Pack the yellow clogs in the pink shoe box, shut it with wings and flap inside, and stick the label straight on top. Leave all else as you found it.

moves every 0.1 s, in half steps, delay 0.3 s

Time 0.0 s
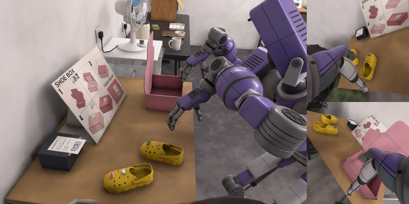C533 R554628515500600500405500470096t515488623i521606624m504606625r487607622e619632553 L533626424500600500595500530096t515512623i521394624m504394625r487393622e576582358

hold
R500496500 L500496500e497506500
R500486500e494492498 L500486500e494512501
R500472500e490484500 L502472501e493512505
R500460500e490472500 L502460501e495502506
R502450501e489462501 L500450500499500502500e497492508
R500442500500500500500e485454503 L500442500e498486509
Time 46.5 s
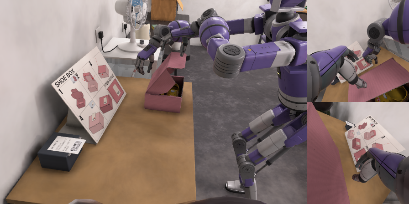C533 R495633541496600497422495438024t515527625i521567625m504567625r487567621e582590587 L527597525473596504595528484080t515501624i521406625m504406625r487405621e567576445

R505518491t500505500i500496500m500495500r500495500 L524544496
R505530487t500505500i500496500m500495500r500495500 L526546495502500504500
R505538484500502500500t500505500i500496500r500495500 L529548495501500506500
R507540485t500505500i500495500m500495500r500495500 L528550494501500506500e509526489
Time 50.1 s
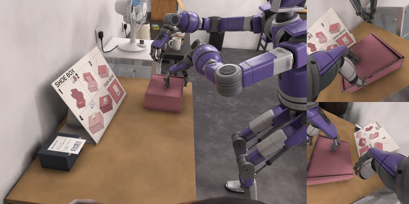C533 R515624562500600500432500426000t514541623i523557626m503556626r487555622e594588610 L535640523506600499598494483066t515494625i521412625m504414625r487412622e571594444

R549494515500504497500i499501500r500503500 L464458459507500543500t500498500e521494448
R525498507500502497500 L462462455509500547500e526500444
L469472465507500536500t500497500
Rt501501500i500499500m501500500 L484486482504500518500t500496499i500503499m500502499
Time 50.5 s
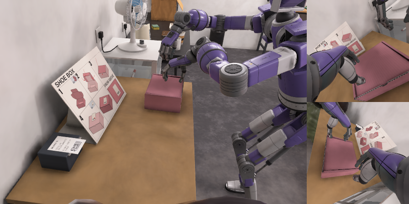C533 R528622566499600500429499429026t514526624i522567626m503567625r487566622e605588621 L528629517483599503597517483054t515489625i521420626m504420625r487420622e573590437

Lt500499500i500500499m499500500
hold
Lt500501500i500498500m500499500
hold
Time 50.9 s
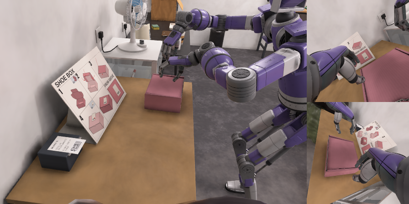C533 R530622567500600500429500429025t515526624i521567626m504567625r488567622e608588623 L523624511463593507591537484049t515485624i521422625m504421625r487420622e577590429

hold
L500502500
hold
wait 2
B500501500
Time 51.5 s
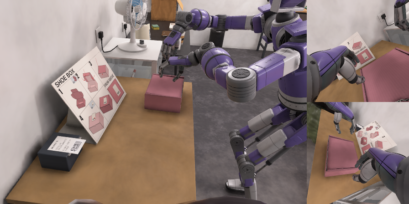C533 R530622567500600500429500429025t515527624i521566626m504567625r488567622e607588622 L523624511463593506591537484051t515486624i521420625m504421625r487420622e577590429

B501504499
B503509499
B505515498
B506519498
B507523497
B508527497
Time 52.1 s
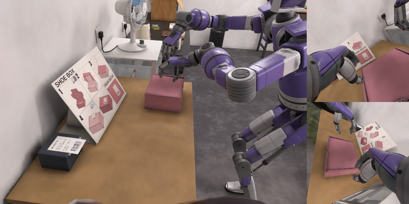C533 R529622566500600500429500430025t515527624i521566626m504567625r488567622e607588621 L522624510463593506591537484051t515486624i521420625m504421625r487420622e576590427

B509530496
B510532496
B511535495
B511537495
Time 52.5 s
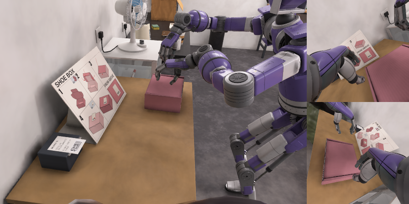C533 R526622558500600500429500430025t515527624i521566626m504567625r488567622e604588612 L518624502463593507591537483051t515486624i521420625m504421625r487420622e571590419

B511538495
L500500497 B511538495
B512537495
B512537495
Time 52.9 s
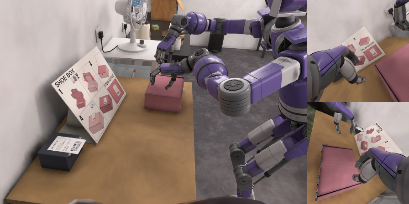C533 R520622545500600500428500431025t515527624i521566626m504567625r488567622e599588599 L512624490463593507591537482051t515486624i521420625m504421625r487420622e564590406

B511536496
B510533496
R502498501 B509530496
B508526496
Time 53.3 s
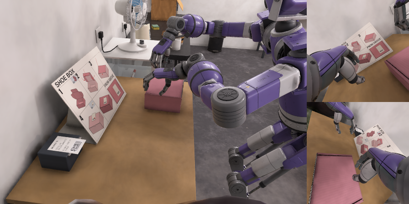C533 R514622532500600500427500432025t515527624i521566626m504567625r488567622e593588585 L505624477463593508591537480051t515486624i521420625m504421625r487420622e555590392

B507523497
B506520498
B505515498
B503510499
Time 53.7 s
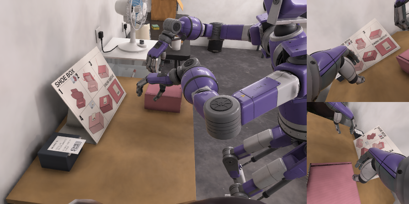C533 R508622521500600500426500433025t515527624i521566626m504567625r488567622e589588573 L499625466464593508590537479051t515486624i521420625m504421625r487420622e549590381

B501505499
hold
hold
hold
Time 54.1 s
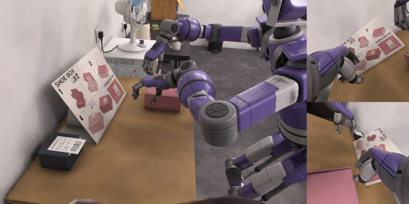C533 R505622516500600500425500433025t515527624i521566626m504567625r488567622e586588567 L495625460464593509590537479051t515486624i521420625m504421625r487420622e545590375

hold
hold
hold
L498500496
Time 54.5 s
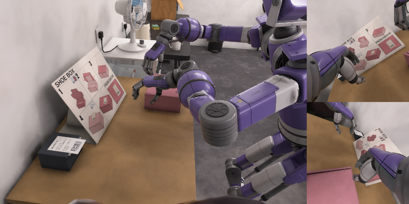C533 R506622516500600500425500433025t515527624i521566626m504567625r488567622e586588567 L495624460464593508590537479051t515486624i521420625m504421625r487420622e545590375

L483504474503500510500
L468508447504498518500
L457510428504498524500
L449510419505496529500e542506439
L444512413508496532500e547506440
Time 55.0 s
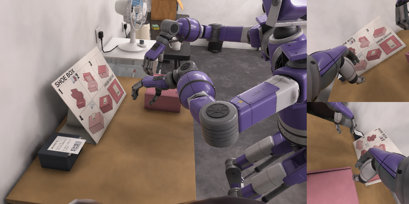C533 R506622516500600500425500433025t515527624i521566626m504567625r488567622e586588567 L494625458461592509589540479051t515486624i521420625m504421625r487420622e546590373

L443514410508498532500e548510449
L437516408507496533500e544514460
L434518413507496533500e534520476
L430522420507496533500e522526492
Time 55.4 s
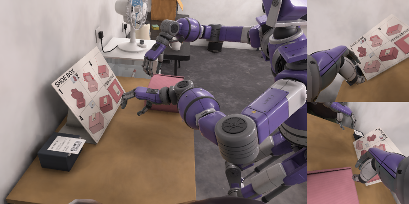C533 R506622516500600500425500433025t515527624i521566626m504567625r488567622e586588567 L483626442444582511580558483051t515486624i521420625m504421625r487420622e555592361

L427530431507498531500
L426536445505498526500
L428546456504498524500
L434554474504498518500
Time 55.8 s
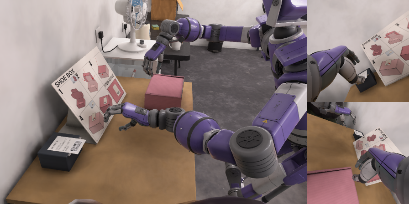C533 R506622516500600500425500433025t515527624i521566626m504567625r488567622e586588567 L468630423426566513564576488051t515486624i521420625m504421625r487420622e562596355

L444558487501498511500e472536562
L466538499
hold
L499500502
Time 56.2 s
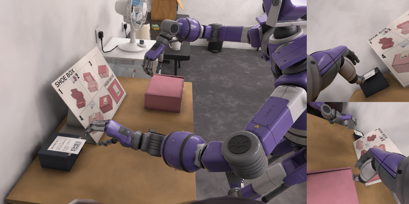C533 R506622516500600500425500433025t515527624i521566626m504567625r488567622e586588567 L453639413416552514551585491051t515486624i521420625m504421625r487420622e560605363

hold
hold
hold
hold
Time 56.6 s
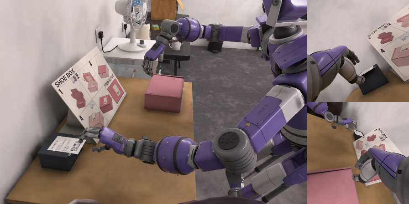C533 R506622516500600500425500433025t515527624i521566626m504567625r488567622e586587567 L448644413415550514549587492051t515486624i521420625m504421625r487420622e557608368

L502498501
hold
L500498500
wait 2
L488508503t500495500i500504500m500504500r500505500
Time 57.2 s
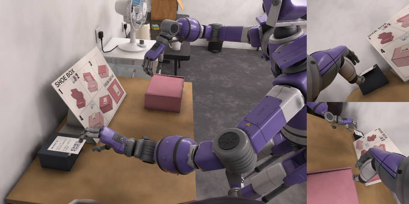C533 R506622516500600500425500433025t515527624i521566626m504567625r488567622e586587567 L448643413415550514549587492051t515486624i521420625m504421625r487420622e557608368

L472516506
L467520507t500495500i500504500m500504500r500505500
L467520507t500496500i500504500m500504500r500505500
L472516503500498500500t500496500i500504500m500504500r500505500
L478512503t500496500i500504500m500504500r500505500
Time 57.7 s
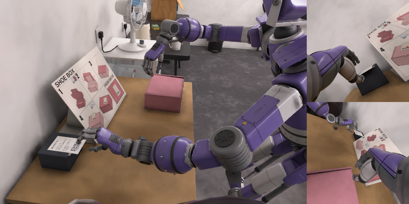C533 R506622516500600500425500433025t515527624i521566626m504567625r488567622e586587567 L444645414414550514549587492043t515482624i521424625m504424625r487424622e556608371

L486508502t500496500i500504500m500504500r500506500
L493504502t500496500i500503500m500504500r500506500
Lt500496500i500504500m500504500r500506500
Lt500495500m500504500r500506500
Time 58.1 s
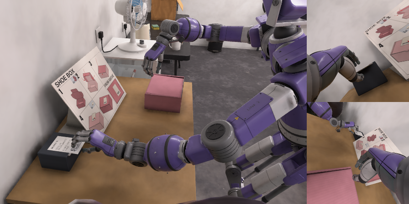C533 R506622516500600500425500433025t515527624i521566626m504567625r488567622e586587567 L439649415414550513549587492035t515478624i521428625m504429625r487430622e552610380

L498500499t500495500i500503501m500504501r500506500
Lt500495500i500503501m500504501r500506500
Lt499495500i500504500m500505500r500506500
Lt499496500i500507500m500506500r500506500
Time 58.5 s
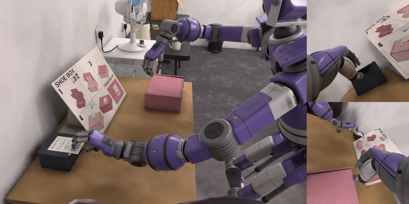C533 R506622516500600500425500433025t515527624i521566626m504567625r488567622e586587567 L439649415414550513549587492025t515473625i521432625m504433625r487438622e551610382

Lt500495500i500507500m500506500r500506500
Lt500495500m500505500r500505500
Lt500495500i500507500m500506500
Lt500495500i500507500m500506500
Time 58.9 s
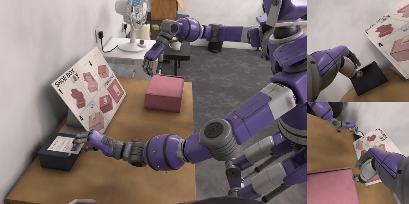C533 R506622516500600500425500433025t515527624i521566626m504567625r488567622e586587567 L438649415414550513549587492014t515467625i521438626m504440626r487445622e551610382

Lt500495500i500507500m500506500
Lt500497499i500503499m500501499r500502499
L500502500t501493497i500503498m500501498
Lt501489496i500505497m500502498r501503499
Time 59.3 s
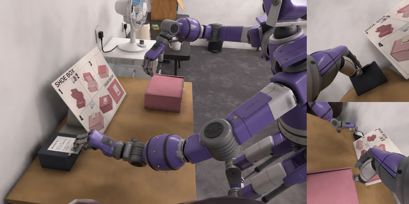C533 R506622516500600500425500433025t515527624i521566626m504567625r488567622e586587567 L438649415414550513549587492002t515463625i521445626m504446626r487448622e551610382

Lt501488495i500504497m500503498
Lt501489496
L502500501i499505497
L506488499i499506497
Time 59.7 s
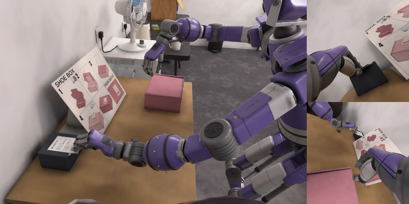C533 R506622516500600500425500433025t515527624i521566626m504567625r488567622e586587567 L438649415414550513549587492000t515462624i521448626m504447625r487449622e551610382

L511474499
L520456498
L526444495
L536430493e521468430
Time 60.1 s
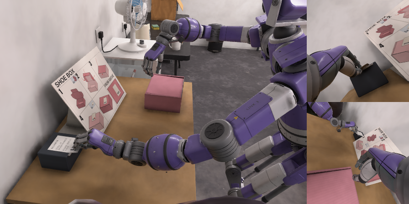C533 R505622516500600500425500433025t515527624i521566626m504567625r488567622e586588567 L439647415414550513549587492000t515460623i521447625m504447624r488449622e551610381

L543426493e524462430
L552420492502502501500e531460431
L557420492503502502500e535460436
L539446492
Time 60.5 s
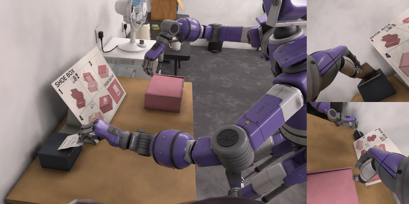C533 R506622515500600500425500433025t515527624i521566626m504567625r488567622e586588567 L445635414414550513550587492000t515459623i521448625m504447624r488451621e555605369

hold
L499498502
hold
hold
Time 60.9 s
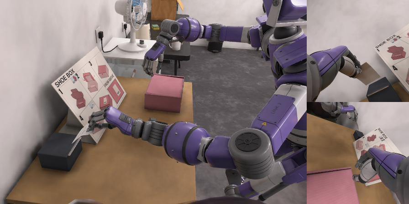C533 R506622515500600500425500433025t515527624i521566626m504567625r488567622e586588567 L455621412414549514549587493000t515459623i521448625m504447624r488451621e562598356

B499497500
B497491500
B496485500
B494479500
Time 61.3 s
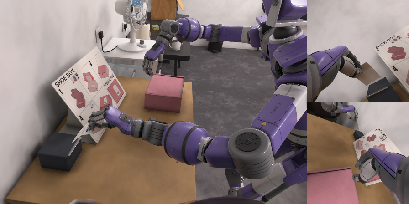C533 R506622516500600500425500433025t515527624i521566626m504567625r488567622e586588567 L455621412414549514549587493000t515459623i521448625m504447624r488451621e562598356

B492474500
B491470500
B490467500
B490465500
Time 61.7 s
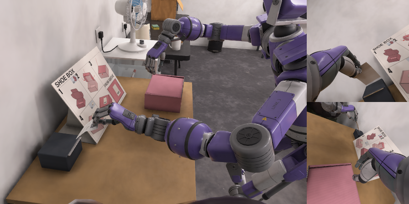C533 R509622522500600500425500433025t515527624i521566626m504567625r488567622e589588572 L458622419414549514549587493000t515459623i521448625m504447624r488451621e564598361

B489464500
B489464500
B490466500
B491468500
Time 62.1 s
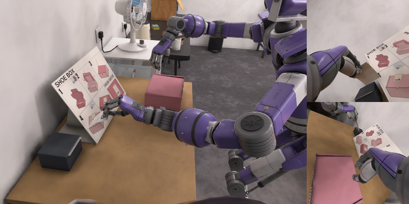C533 R515622535500600500425500433025t515527624i521566626m504567625r488567622e595588585 L464622432414549514549587493000t515459623i521448625m504447624r488451621e571598374

B492472500
B492475500
B494481500
B496487500
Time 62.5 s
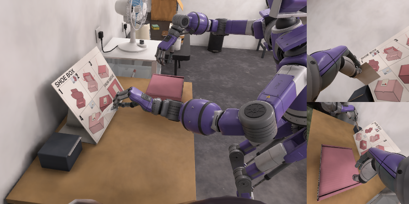C533 R522622549500600500425500433025t515527624i521566626m504567625r488567622e602588598 L471621446414549514549587493000t515459623i521448625m504447624r488451621e577598388

B498493500
hold
hold
hold
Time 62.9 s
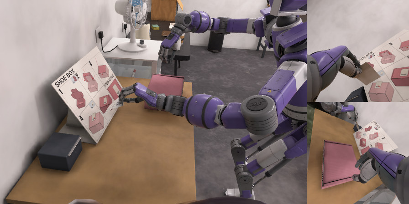C533 R526622556500600500425500433025t515527624i521566626m504567625r488567622e606588607 L475621453414549514549587493000t515459623i521448625m504447624r488451621e582598396

hold
hold
R488502529500490500500 L517496526
R477506556500480500500 L535492553502500501500
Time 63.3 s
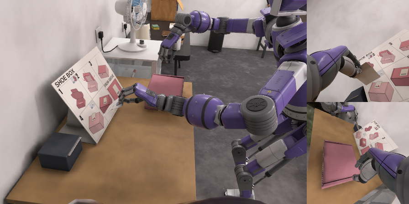C533 R526622556500600500425500433025t515527624i521566626m504567625r488567622e606588607 L475622452414549514549587493000t515459623i521448625m504447624r488451621e582598396

R471508569500476500500 L546492574
R472508565500478500500 L550492582502500501500e490514520
R482504539499486502500 L554496590e483518528
R495500513 L556498594502502501500e482524536
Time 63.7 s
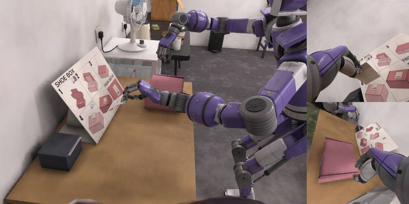C533 R523623563500600500432500427025t515527624i521566626m504567625r488567622e606588607 L479620460414549515548587494000t515459623i521448625m504447624r488451621e582599397

L558500598e480530545
L556500597e481532554
L556502600e480536561
L556500597e481536566
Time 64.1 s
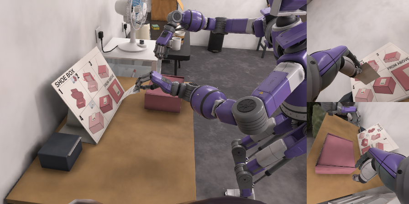C533 R520623570500600499438499421025t515527624i521566626m504567625r488567622e603588605 L491619479414548516548588494000t515459623i521448625m504447624r488451621e579603403

L558502598e483538573
L556502597500500503500e487536579
L556502597e492534585
L555504592e496530583
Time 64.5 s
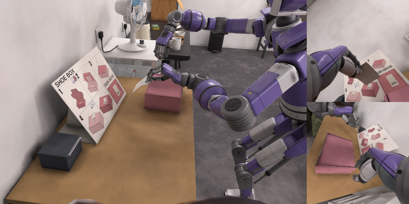C533 R520623570500600500438499421025t515527624i521566626m504567625r488567622e603588605 L503620500414548516548588494000t515459623i521448625m504447624r488451621e575610415

L559506584e502528578
L562508579e509528576
R500500500 L560510570e513526568
L556512562e513522561
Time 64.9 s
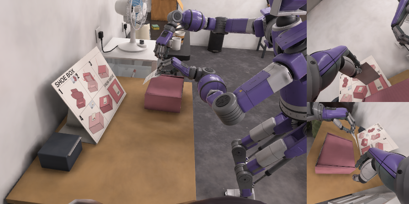C533 R520623570500600500438499421025t515527624i521566626m504567625r488567622e603587605 L515620520413547516547588494000t515459623i521448625m504447624r488451621e573617432

L536508538
L513502513
hold
hold
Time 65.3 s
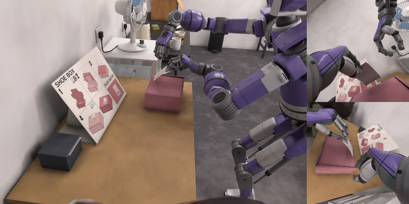C533 R520623570500600500438499421025t515527624i521566626m504567625r488567622e603588605 L527622534413547516547588494000t515459623i521448625m504447624r488451621e575623448

hold
hold
R499500502 L498500499
R499500502501500498500
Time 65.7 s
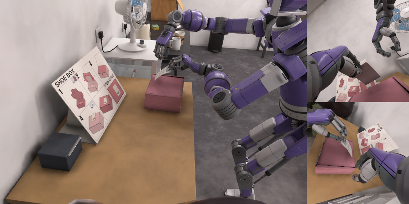C533 R520623570500600500438499421025t515527624i521566626m504567625r488567622e603587605 L528623535413547516547588494000t515459623i521448625m504447624r488451621e576624450

hold
hold
R498500496 L500510500497498500500
R497502488500498500500 L503520500493496502500
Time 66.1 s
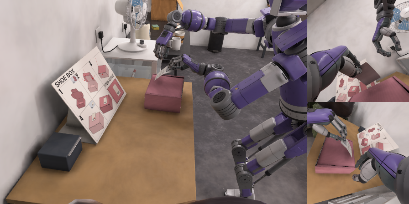C533 R519623570500600500438500421025t515527624i521566626m504567625r488567622e603587605 L528623534413547516547588494000t515459623i521448625m504447624r488451621e575624449

R494506475 L506526499492496501500
R491510460500496500500 L507530501493496502500
R487514442500492500500 L511534499
R484520429500492500500 L515536497497498500500
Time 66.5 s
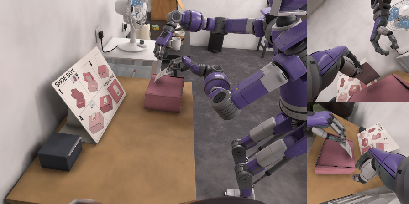C533 R519624569500600500439500421025t515527624i521566626m504567625r488567622e602587604 L528625534412547513546588492000t515459623i521448625m504447624r488451621e576624450

R482522425500492500500 L515534497e510508500
R483526424500492500500 L517536498
R487530432499494502500 L515532497
R492536438499494502500e483514474 L514532498
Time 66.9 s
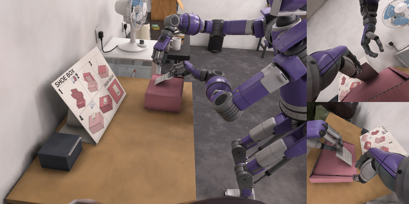C533 R516627556500600500443500418025t515527624i521566626m504567625r488567622e598590600 L531632534412546510546588491000t515459623i521448625m504447624r488451621e579627451

R497538455 L511528499
R500538464 L508526499
R501540476
R501534483
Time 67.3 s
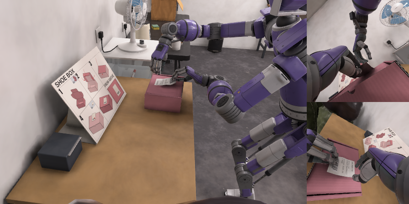C533 R514634542500600500447500415025t515527624i521566626m504567625r488567622e592593592 L534639533412546510546589491000t515459623i521448625m504447625r488451621e581629451

R502530491 L500502500
R501522496
R501514498
hold
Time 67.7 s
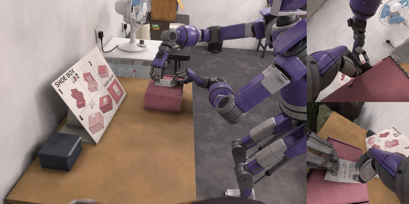C533 R514641537500600500447500415025t515527624i521566626m504567625r488567622e591596589 L534642533412546510546589491000t515459623i521448625m504447624r488451621e583630451

Rt500501500i499501500
hold
L498498499500500497500t501494498i500504498
R500512500i500502500m499500500 L496496502499500489500t500498500i500501500m500501500
